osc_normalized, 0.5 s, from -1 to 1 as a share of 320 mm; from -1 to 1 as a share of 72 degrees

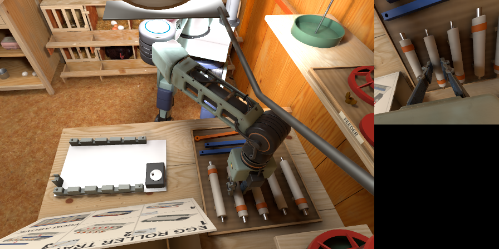R 572 304 37, 0 0 -100, -40 92 0, 25. Base. Camera 871 215 662, -60 -15 -78, -29 96 4

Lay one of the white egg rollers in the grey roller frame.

[0.000, -0.001, 0.045, 0.000, 0.000, 0.000, 0.70, 0.000, 0.000, 0.000]
